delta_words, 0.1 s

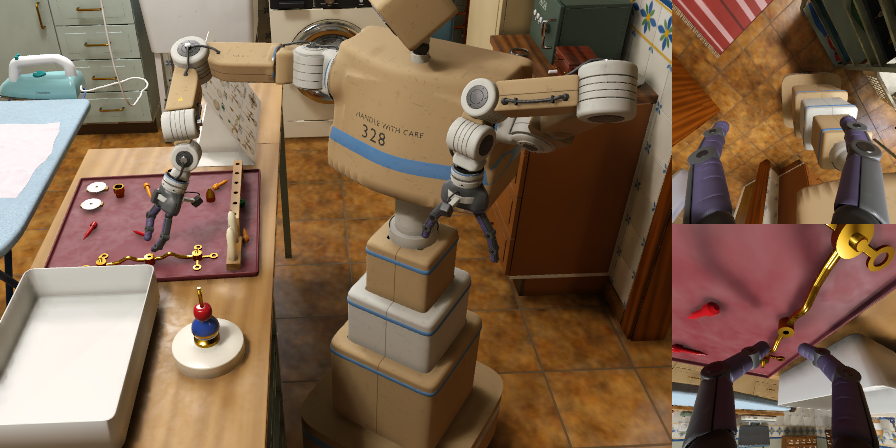R -459 1028 1376, -43 87 -24, 50 1 -86, 33, tips 0 -25 146, 0 24 147. L 233 853 1123, 0 100 0, -84 0 55, 126, tips 0 75 146, 0 -74 147. Base. Camera 1894, -1 58 81, 100 1 0

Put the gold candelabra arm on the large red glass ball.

R right 1 near 2 open 1t500499500i500500500 L right 0 tipaway 0 B500500500
